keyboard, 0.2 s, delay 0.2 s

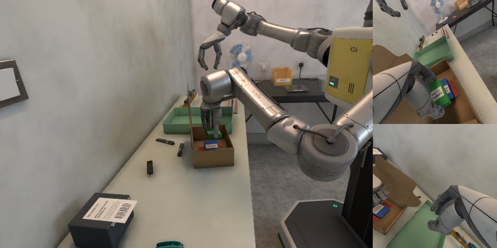R 97 152 1037, 0 100 0, -100 0 1, 24, tips 15 31 135, 25 71 135, 6 71 135, -11 72 131. L 75 359 795, 0 100 1, 13 1 -99, 68, tips 12 -9 134, 25 -92 135, 7 -92 135, -11 -93 131. Base. Camera 1257, -3 38 93, 100 9 0

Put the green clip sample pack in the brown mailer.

R> x1 L> f24 w3 e1 x15
